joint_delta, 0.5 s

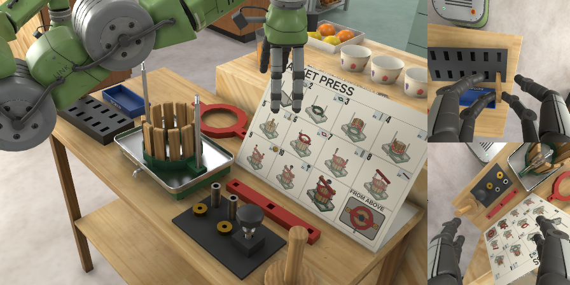R joints 15 21 85 8 117 152 51, 570 -329 344, 0 0 -100, 64 77 0, 126, tips 18 -74 147, 18 74 147, -18 74 147, -18 -74 147. L joints 26 -7 68 42 47 -130 -64, 489 392 144, 0 0 -100, -9 100 0, 53, tips 18 34 147, 18 -34 147, -18 -11 148, -18 11 148. Torso joints 752. Base. Camera -6 -782 728, 55 60 -58, 74 -67 1

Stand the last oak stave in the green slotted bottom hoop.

R501500501499500500499500m500500500 L454431671459579384653501i500499500m500518492r500483492 B500500500
